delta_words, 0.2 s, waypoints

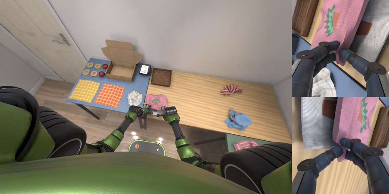R 156 938 348, -10 74 66, -13 -67 73, 0, tips 0 -4 144, 12 7 148, -12 10 145. L 31 938 366, 43 62 66, 14 67 -73, 0, tips 0 7 144, 12 -9 148, -12 -12 146. Base. Head 9 63. Camera 1024, 0 89 45, 100 0 0

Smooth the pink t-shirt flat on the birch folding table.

R left 2 down 14 near 12 tipaway 1t500527482i500473485m500482491 L left 2 down 14 near 12 tipaway 0 close 1t500472482i500527485m500522489 B500501500
